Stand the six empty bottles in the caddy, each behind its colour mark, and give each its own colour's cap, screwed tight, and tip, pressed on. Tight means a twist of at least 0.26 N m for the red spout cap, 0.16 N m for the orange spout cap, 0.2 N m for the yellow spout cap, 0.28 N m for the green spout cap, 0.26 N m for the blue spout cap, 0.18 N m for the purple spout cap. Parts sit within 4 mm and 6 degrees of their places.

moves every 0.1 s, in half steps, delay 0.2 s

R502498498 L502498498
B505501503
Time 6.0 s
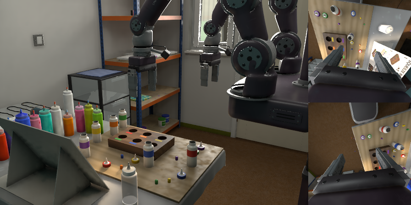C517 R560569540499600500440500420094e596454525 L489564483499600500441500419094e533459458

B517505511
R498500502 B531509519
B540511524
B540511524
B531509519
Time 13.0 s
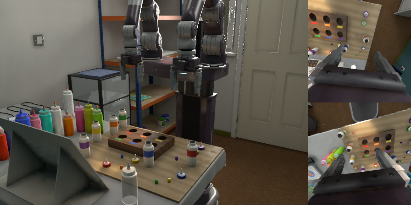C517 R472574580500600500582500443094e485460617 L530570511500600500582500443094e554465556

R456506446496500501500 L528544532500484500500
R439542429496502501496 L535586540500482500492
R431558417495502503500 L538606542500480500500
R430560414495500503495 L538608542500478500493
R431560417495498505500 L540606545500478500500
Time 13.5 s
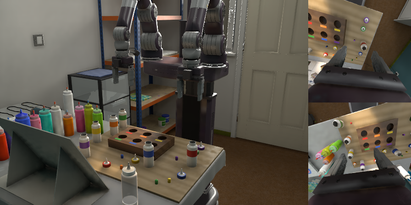C517 R460578567500600497581499442083e480464609 L537583518500600500589500454075e555467554

R433558419493498505495 L540606547500478500492
R433558417493498505500 L540606547498478500500
R429560416493496505494 L540606545498476500492e489590434
R429560416493496505500 L536604542500476500500e491598433
R431560417493496505496 L533600537500478500500
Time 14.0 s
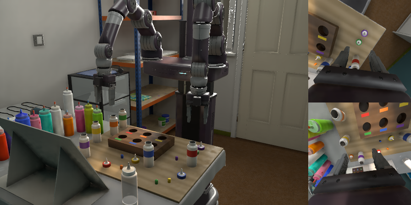C517 R441594543497600494583499444066e467484590 L547613529500600500597500474052e551484540

R433562419493496507500 L522584525498482500500
R439560427493494507500 L510560512498486500500
R460560453493494505500 L505532507
R482554480495496503500
R493530494495498503500
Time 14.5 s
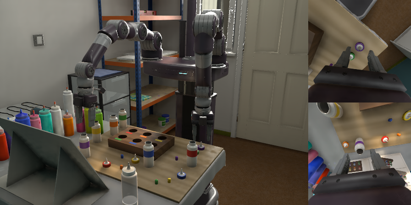C517 R423610522494599490585500448063e457513578 L553636536500600501600500491052e550508527

R498510500 L500498502
hold
hold
hold
R502498502
hold
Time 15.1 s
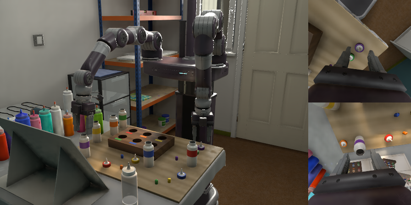C517 R422617520493599488586500449063e456522577 L553636536500600500600500491052e550510527

L501496504
hold
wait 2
R502496500 L500520500500500500503
L500540500500500500494
L500544500
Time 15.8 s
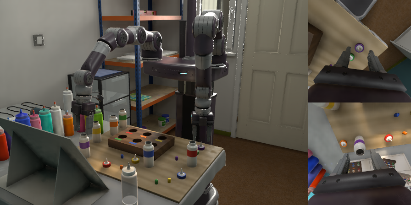C517 R422616520493599488586500449063e456522577 L553636536500600500600500491052e550509527

L500538502500500500495
L502522502
L502508502498500502500
L500500502
hold
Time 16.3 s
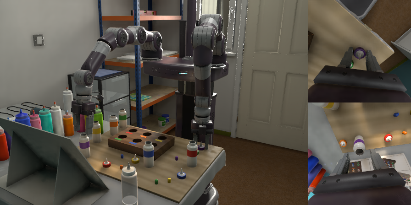C517 R422616520493599488586500449063e456522577 L553646536500600501600500491041e549520525

hold
L500498502500500500481
hold
hold
hold
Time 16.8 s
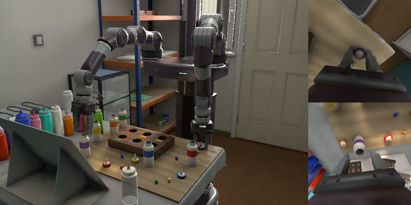C517 R422616520493599488586500449063e456522577 L553646536500600500600500491032e549520525

hold
hold
hold
hold
hold
hold
R501496504
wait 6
R502526502500498500503
R502552500500498500491
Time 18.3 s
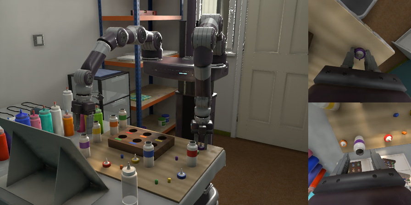C517 R422616520493599488586500449063e456521577 L553646536500600500600500491032e549520525

R502560500
R500552502500500500485
R500532502
R502512502498500502500
hold
